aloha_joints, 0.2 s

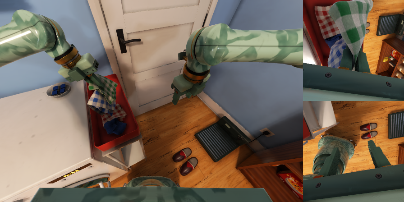R joints 113 38 -95 121 126 -102 86, 431 -122 986, 10 3 -99, 48 -88 2, 59. L joints 101 58 -81 111 132 -99 94, 478 216 1005, 6 -31 -95, 16 -93 32, 7. Torso joints 269. Base. Head 0 52. Camera 170 0 1297, 62 0 -78, 0 -100 0
[1.765, 1.017, -1.405, 1.946, 2.312, -1.732, 1.642, 0.07, 1.973, 0.655, -1.662, 2.108, 2.205, -1.788, 1.504, 0.53, 0.269, 0.000, 0.000, 0.000, 0.001, 0.902]

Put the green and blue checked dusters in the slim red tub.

[1.751, 0.962, -1.401, 1.871, 2.248, -1.687, 1.660, 0.05, 1.974, 0.655, -1.662, 2.109, 2.205, -1.788, 1.504, 0.53, 0.269, 0.000, 0.000, 0.000, 0.004, 0.902]
